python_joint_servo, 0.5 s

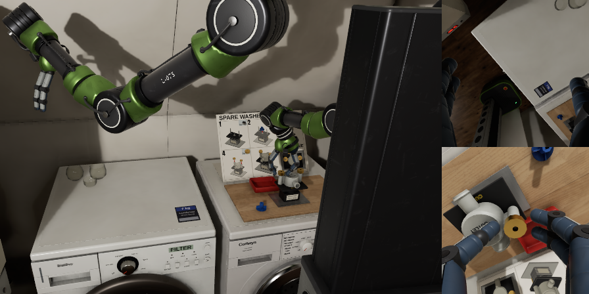R joints -21 37 45 -29 -103 -54, 621 -64 135, 3 7 -100, 28 96 7, 35, tips 0 -27 146, 12 25 147, -12 26 146. L joints 55 49 77 49 -112 114, 516 681 467, 10 2 -99, 81 -58 7, 126, tips 0 75 145, 12 -74 147, -12 -74 147. Torso joints 837. Base. Camera -576 375 772, 91 -15 -40, -15 -99 3
right.servo_j([-0.359, 0.644, 0.780, -0.505, -1.795, -0.940])
right.gripper.move(0.035)
right.move_thumb(0.000, -0.027, 0.146)
right.move_index(0.012, 0.025, 0.147)
right.move_middle(-0.012, 0.026, 0.146)
left.servo_j([0.951, 0.860, 1.351, 0.853, -1.959, 1.991])
left.gripper.move(0.126)
left.move_thumb(0.000, 0.075, 0.145)
left.move_index(0.012, -0.074, 0.147)
left.move_middle(-0.012, -0.074, 0.147)
torso.move(0.837)
base.move(0.000, 0.000, 0.000)

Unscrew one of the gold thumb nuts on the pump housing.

right.servo_j([-0.252, 0.794, 0.508, 0.193, -1.907, 0.310])
right.gripper.move(0.036)
right.move_thumb(0.000, -0.027, 0.145)
right.move_index(0.012, 0.026, 0.147)
right.move_middle(-0.012, 0.027, 0.146)
left.servo_j([0.952, 0.859, 1.354, 0.854, -1.961, 1.993])
